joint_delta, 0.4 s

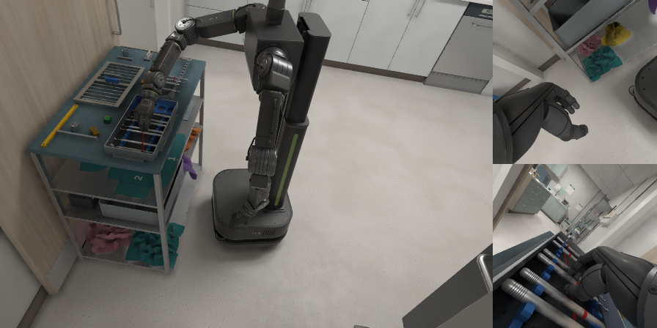R joints 72 15 -101 77 102 -13 -29, 533 129 874, 12 36 -93, 27 89 38, 14, tips 12 26 105, 20 51 105, 5 52 105, -8 34 51, -18 34 46. L joints 21 56 -119 77 -48 -35 149, 141 381 534, -26 0 -97, -97 0 26, 30, tips 13 -18 105, 18 -61 105, 3 -60 105, -10 -61 102, -23 -62 92. Torso joints 741. Base. Camera 372 1216 1807, -17 -68 -72, -99 13 11

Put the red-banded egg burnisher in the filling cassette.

R517497478501530513490508t500498500i500506500m500506501r500500502l500499502 L499499500498499501502499t500500499i500501500r500500500l500500500 B500500500
